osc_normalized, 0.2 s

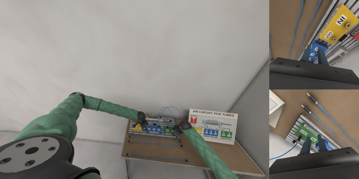R 756 -19 110, 26 22 -94, -96 20 -21, 24. L 661 236 112, 24 -16 -96, 76 64 8, 24. Base. Camera 141 48 907, 73 43 -53, 50 -86 0

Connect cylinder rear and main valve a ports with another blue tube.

[-0.010, -0.041, -0.035, -0.223, 0.042, 0.179, 0.56, -0.102, 0.106, -0.028, 0.173, 0.141, -0.076, 0.56, 0.000, 0.000, 0.000]
